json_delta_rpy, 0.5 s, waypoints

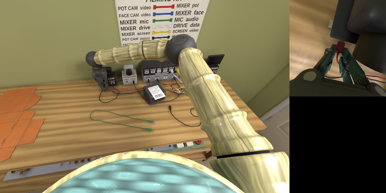R 738 327 49, 9 1 -100, 20 -98 1, 20. Base. Head 3 48. Camera 128 3 635, 67 3 -75, 5 -100 0

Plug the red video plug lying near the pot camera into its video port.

{"arm": {"position": {"x": 10.1, "y": -1.5, "z": 0.0}, "rotation": {"roll": 0.1, "pitch": 0.3, "yaw": 0.3}, "grip": 0.00}, "base": {"forward": 0.0, "left": 0.0, "turn_left": 0.1}}
